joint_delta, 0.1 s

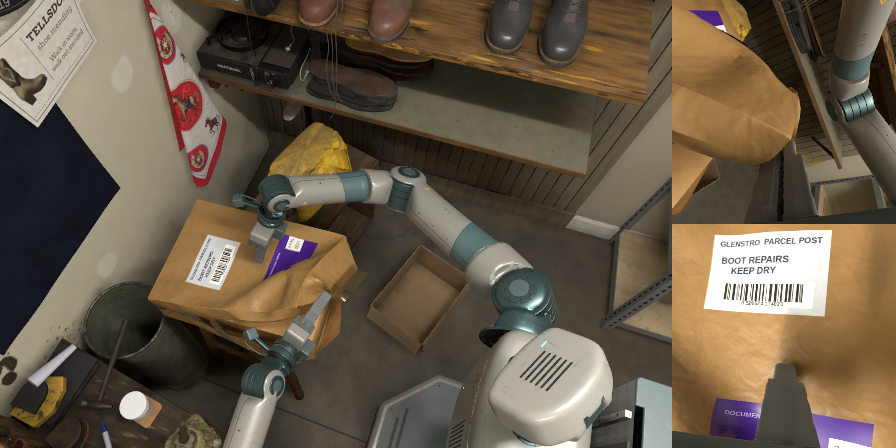R joints 63 42 -50 93 -106 91 -139, 699 -257 823, 21 27 -94, 3 -96 -27, 0. L joints 73 26 -86 112 106 -25 -135, 479 -180 900, -15 -93 -33, -25 -28 92, 2. Torso joints 577. Camera 290 193 2000, 18 -46 -87, -94 -34 -2

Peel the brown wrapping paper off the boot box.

R520504509460539520443501 L577485444513443535661499
